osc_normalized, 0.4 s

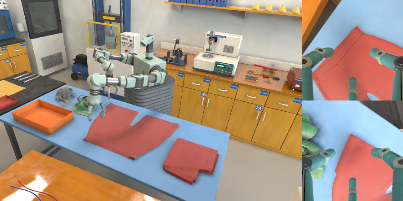R 431 50 117, 0 0 -100, -49 87 0, 81, tips 0 -46 147, 42 25 147, -43 25 147. L 684 365 169, 17 13 -98, 26 -96 -8, 81, tips 0 47 146, 43 -25 146, -43 -25 146. Base. Camera 1036 1470 940, -51 -70 -50, -83 56 5

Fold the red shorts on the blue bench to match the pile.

[-0.008, 0.059, -0.181, -0.004, 0.003, 0.008, 0.06, 0.000, 0.038, 0.000, -0.026, -0.021, 0.000, 0.026, -0.017, 0.000, 0.063, 0.010, -0.325, -0.003, -0.009, 0.061, 0.04, 0.000, -0.040, 0.000, -0.030, 0.025, 0.000, 0.030, 0.025, 0.000, 0.000, 0.000, 0.000]
